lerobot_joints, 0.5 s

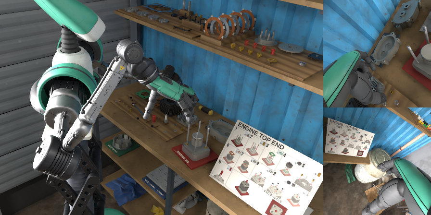R joints -5 82 58 115 92 -107 19, 316 -424 566, 0 1 -100, 100 1 0, 96, tips 15 -12 123, 21 106 124, 4 106 125, -13 107 122, -28 104 102. L joints 27 36 -32 106 20 -79 39, 523 206 205, 3 3 -100, -100 -8 -3, 21, tips 17 -21 107, 17 -71 108, 6 -44 74, -10 -40 66, -21 -39 59. Torso joints 445. Base. Camera 194 -1149 1038, 12 84 -52, 99 -12 5
{"right_j1.pos": -5.2, "right_j2.pos": 81.5, "right_j3.pos": 58.2, "right_j4.pos": 115.2, "right_j5.pos": 91.5, "right_j6.pos": -106.7, "right_j7.pos": 18.7, "right_grip.pos": 100, "right_thumb_x.pos": 15.0, "right_thumb_y.pos": -12.0, "right_thumb_z.pos": 123.1, "right_index_x.pos": 21.1, "right_index_y.pos": 105.6, "right_index_z.pos": 124.2, "right_middle_x.pos": 4.0, "right_middle_y.pos": 106.3, "right_middle_z.pos": 125.3, "right_ring_x.pos": -12.5, "right_ring_y.pos": 106.7, "right_ring_z.pos": 121.6, "right_little_x.pos": -28.1, "right_little_y.pos": 104.4, "right_little_z.pos": 102.2, "left_j1.pos": 27.4, "left_j2.pos": 36.1, "left_j3.pos": -31.7, "left_j4.pos": 106.3, "left_j5.pos": 20.0, "left_j6.pos": -79.4, "left_j7.pos": 39.5, "left_grip.pos": 22, "left_thumb_x.pos": 16.6, "left_thumb_y.pos": -21.0, "left_thumb_z.pos": 107.1, "left_index_x.pos": 16.8, "left_index_y.pos": -70.8, "left_index_z.pos": 107.8, "left_middle_x.pos": 6.2, "left_middle_y.pos": -43.5, "left_middle_z.pos": 74.4, "left_ring_x.pos": -10.1, "left_ring_y.pos": -40.3, "left_ring_z.pos": 65.8, "left_little_x.pos": -20.9, "left_little_y.pos": -39.1, "left_little_z.pos": 59.3, "t1.pos": 445.0, "forward.pos": 0.0, "left.pos": 0.0, "turn_left.pos": 0.0}

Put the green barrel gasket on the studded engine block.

{"right_j1.pos": -5.2, "right_j2.pos": 81.5, "right_j3.pos": 58.2, "right_j4.pos": 115.2, "right_j5.pos": 91.5, "right_j6.pos": -106.7, "right_j7.pos": 18.7, "right_grip.pos": 100, "right_thumb_x.pos": 14.9, "right_thumb_y.pos": -12.0, "right_thumb_z.pos": 123.1, "right_index_x.pos": 21.1, "right_index_y.pos": 105.6, "right_index_z.pos": 124.3, "right_middle_x.pos": 3.9, "right_middle_y.pos": 106.3, "right_middle_z.pos": 125.3, "right_ring_x.pos": -12.6, "right_ring_y.pos": 106.7, "right_ring_z.pos": 121.6, "right_little_x.pos": -28.2, "right_little_y.pos": 104.3, "right_little_z.pos": 102.2, "left_j1.pos": 4.4, "left_j2.pos": 54.4, "left_j3.pos": -14.8, "left_j4.pos": 114.3, "left_j5.pos": 27.2, "left_j6.pos": -69.3, "left_j7.pos": 44.5, "left_grip.pos": 19, "left_thumb_x.pos": 17.2, "left_thumb_y.pos": -23.3, "left_thumb_z.pos": 106.1, "left_index_x.pos": 16.8, "left_index_y.pos": -68.9, "left_index_z.pos": 107.5, "left_middle_x.pos": 6.2, "left_middle_y.pos": -43.6, "left_middle_z.pos": 74.6, "left_ring_x.pos": -10.2, "left_ring_y.pos": -40.3, "left_ring_z.pos": 65.8, "left_little_x.pos": -20.9, "left_little_y.pos": -39.1, "left_little_z.pos": 60.3, "t1.pos": 445.1, "forward.pos": 0.0, "left.pos": -0.1, "turn_left.pos": 0.0}
